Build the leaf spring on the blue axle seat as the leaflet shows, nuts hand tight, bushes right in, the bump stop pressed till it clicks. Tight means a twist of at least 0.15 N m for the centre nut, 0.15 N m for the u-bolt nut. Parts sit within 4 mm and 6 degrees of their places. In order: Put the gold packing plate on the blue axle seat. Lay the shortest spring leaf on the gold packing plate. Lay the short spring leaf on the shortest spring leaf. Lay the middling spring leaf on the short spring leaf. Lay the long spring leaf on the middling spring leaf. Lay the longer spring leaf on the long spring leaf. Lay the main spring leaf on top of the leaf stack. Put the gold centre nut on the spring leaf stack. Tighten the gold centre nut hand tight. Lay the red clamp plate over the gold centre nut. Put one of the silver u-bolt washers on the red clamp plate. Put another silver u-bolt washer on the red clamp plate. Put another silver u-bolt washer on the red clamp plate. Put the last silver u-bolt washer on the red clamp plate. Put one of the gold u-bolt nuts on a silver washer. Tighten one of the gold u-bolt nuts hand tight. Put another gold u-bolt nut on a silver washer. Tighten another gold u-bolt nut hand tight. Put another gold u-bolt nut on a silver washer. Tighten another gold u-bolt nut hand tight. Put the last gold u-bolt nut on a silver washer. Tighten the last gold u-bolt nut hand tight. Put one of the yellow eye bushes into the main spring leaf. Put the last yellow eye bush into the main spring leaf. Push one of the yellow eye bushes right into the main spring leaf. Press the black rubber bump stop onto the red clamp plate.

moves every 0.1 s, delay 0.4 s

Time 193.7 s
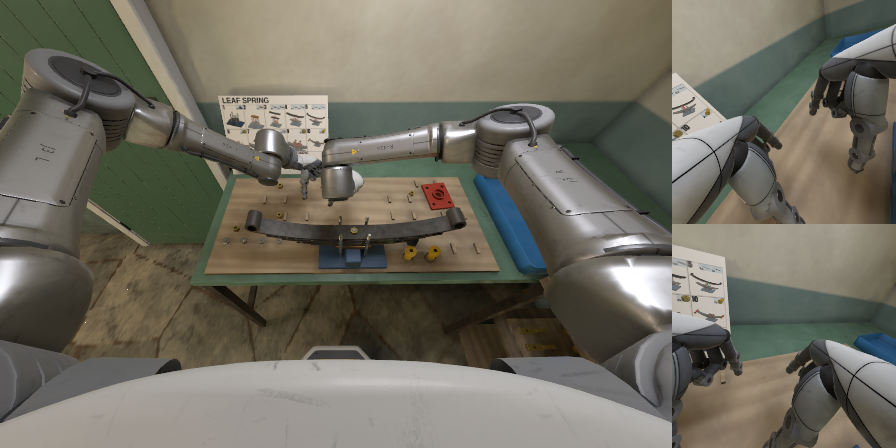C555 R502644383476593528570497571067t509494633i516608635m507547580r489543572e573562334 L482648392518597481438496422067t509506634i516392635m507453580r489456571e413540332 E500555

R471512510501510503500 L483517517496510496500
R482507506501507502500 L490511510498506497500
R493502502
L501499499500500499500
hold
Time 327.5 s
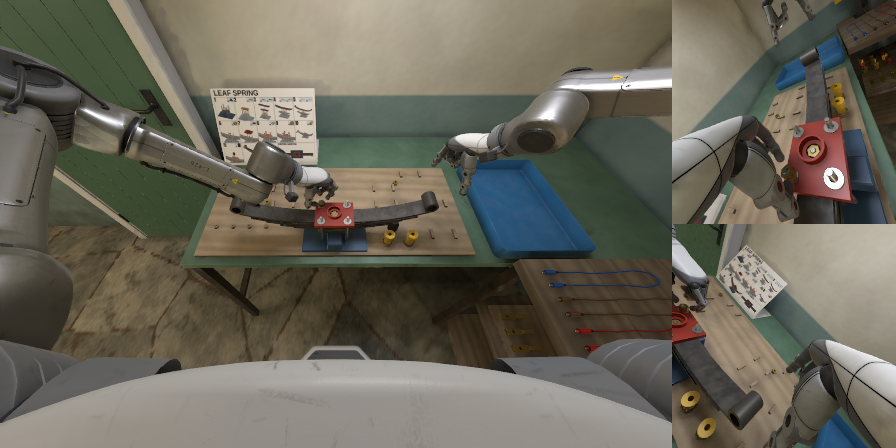C555 R573605361500600500466500594069t509493633i516609635m507547581r489543571e638515283 L487633365504600503417505445016t516472622i517426623m507453580r489457571e393536324 E500555

L457517520492486489500
L458517519493486489500
L458516519493485490500
L459516518492486490500
L460516519492486490500
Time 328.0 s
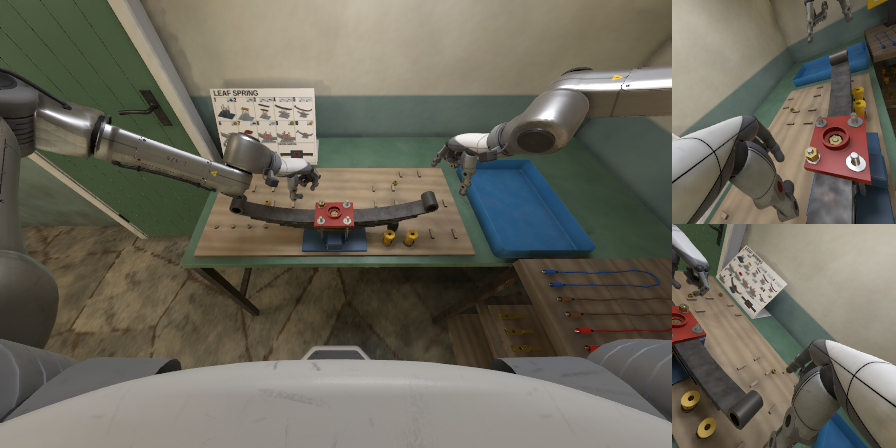C555 R573605361500600500466500594069t509493633i516609635m507547581r489543571e638515283 L472633372517598493429508430016t516472622i517426623m507453580r489457571e381541316 E500555

L460517519493486490500
L459517519493486490500
L458519518493486490500e500517499
L462522517493486491500e503521501
L471532512494489494500
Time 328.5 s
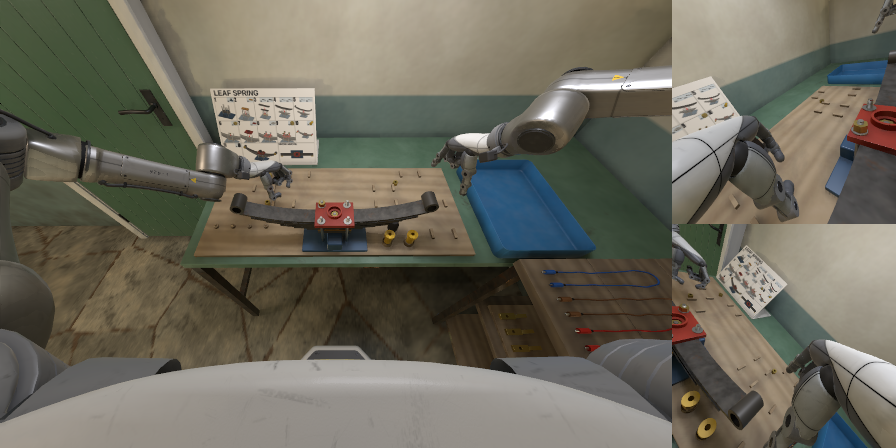C555 R573605361500600500466500594069t509493633i516609635m507547581r489543571e638515283 L452642383538591486451507413016t516472622i517426623m507453580r489457571e374549311 E500555

L483537508497493496500
L492533503
L498524500
L501512499
hold
